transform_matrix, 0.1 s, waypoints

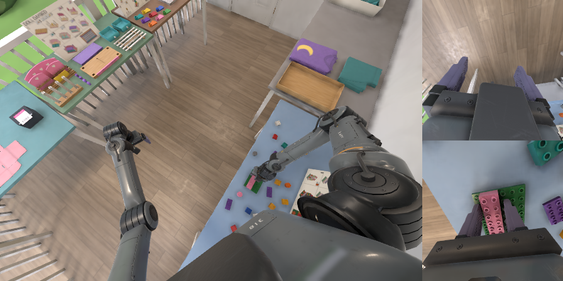R 118 -319 784, 0 0 -100, -91 -41 0, 44. L 607 188 980, 0 0 -100, 0 -100 0, 94. Base. Camera 205 -28 1731, 27 -17 -95, -53 -85 0
right matrix: 0.412 -0.911 -0.003 0.118 -0.911 -0.412 0.000 -0.319 -0.001 0.003 -1.000 0.784; gripper: 0.044
left matrix: 1.000 0.000 0.000 0.607 0.000 -1.000 0.000 0.188 0.000 0.000 -1.000 0.980; gripper: 0.094
base: 0.000 0.000 0.000

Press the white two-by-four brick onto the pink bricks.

right matrix: 0.419 -0.908 0.002 0.112 -0.908 -0.419 -0.002 -0.316 0.003 0.000 -1.000 0.812
base: 0.000 0.000 0.001
